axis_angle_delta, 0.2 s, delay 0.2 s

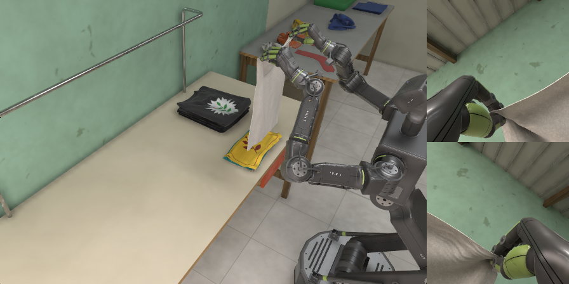R 580 -111 1373, 96 9 -26, 26 3 96, 0, tips 14 42 124, 22 48 125, 6 49 127, -12 47 122, -27 61 108. L 579 140 1375, 96 -11 -25, -25 2 -97, 0, tips 13 -41 124, 21 -48 125, 8 -51 126, -12 -47 122, -28 -49 109. Base. Camera 93 1306 1968, 40 -66 -63, -84 -54 3

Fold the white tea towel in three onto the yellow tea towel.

right position: 0.0 -0.2 0.0; rotation: 0.55 -0.70 -0.46 0.1; thumb: 0.6 3.5 -1.9; index: -0.3 -2.1 -1.1; middle: -0.1 -1.3 -0.8; ring: 0.0 0.1 0.0; little: 0.0 0.0 0.0
left position: 0.0 -0.2 0.0; thumb: 0.7 -3.6 -1.9; index: -0.3 2.1 -1.1; middle: -0.3 1.2 -0.7; ring: 0.0 0.0 0.0; little: 0.0 -0.1 0.0
